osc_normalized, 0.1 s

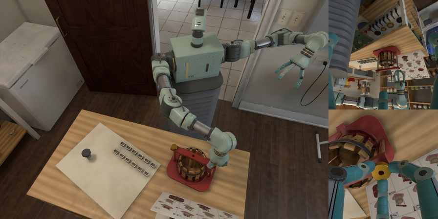R 617 -44 235, -1 0 -100, 100 -7 -1, 24, tips 0 -23 146, 16 8 146, -17 8 146. L 257 467 362, 22 -54 -82, 65 71 -29, 142, tips 0 82 147, 71 -41 147, -71 -41 147. Base. Camera 978 -332 1279, -58 8 -81, 19 98 -4

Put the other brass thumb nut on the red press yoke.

[0.000, 0.000, 0.000, 0.000, 0.000, 0.000, 0.88, 0.000, 0.000, 0.000, 0.000, 0.000, 0.000, 0.000, 0.000, 0.000, 0.000, 0.000, 0.000, 0.000, 0.000, 0.000, -1.00, 0.000, 0.000, 0.000, 0.000, 0.000, 0.000, 0.000, 0.000, 0.000, 0.000, 0.000, 0.000]
